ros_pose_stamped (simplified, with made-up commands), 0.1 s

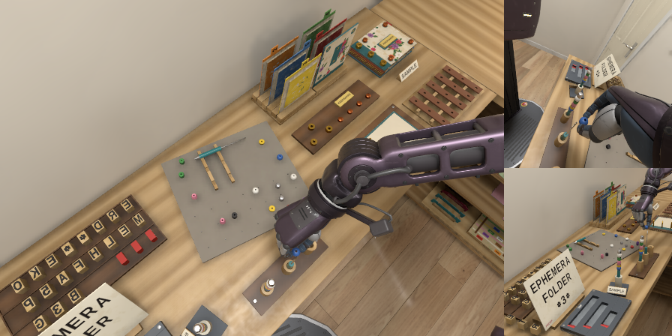R 341 -58 169, -21 0 -98, -2 100 0, 4, tips 13 27 104, 13 52 105, 6 37 58, -8 35 51, -18 34 46. Camera 269 70 737, 39 -18 -90, -37 -93 3
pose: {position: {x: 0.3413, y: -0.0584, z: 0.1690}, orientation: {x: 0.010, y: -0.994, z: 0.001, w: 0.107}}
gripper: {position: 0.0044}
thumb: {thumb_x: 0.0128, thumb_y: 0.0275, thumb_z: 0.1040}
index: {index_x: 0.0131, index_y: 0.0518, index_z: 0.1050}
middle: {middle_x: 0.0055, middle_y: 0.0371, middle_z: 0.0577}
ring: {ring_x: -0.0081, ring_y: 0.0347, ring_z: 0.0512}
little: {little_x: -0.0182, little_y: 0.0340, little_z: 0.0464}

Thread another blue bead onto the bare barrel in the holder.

pose: {position: {x: 0.3338, y: -0.0590, z: 0.1667}, orientation: {x: 0.010, y: -0.994, z: 0.001, w: 0.106}}
gripper: {position: 0.0000}
thumb: {thumb_x: 0.0129, thumb_y: 0.0311, thumb_z: 0.1031}
index: {index_x: 0.0134, index_y: 0.0492, index_z: 0.1044}
middle: {middle_x: 0.0054, middle_y: 0.0370, middle_z: 0.0575}
ring: {ring_x: -0.0081, ring_y: 0.0348, ring_z: 0.0510}
little: {little_x: -0.0180, little_y: 0.0340, little_z: 0.0464}
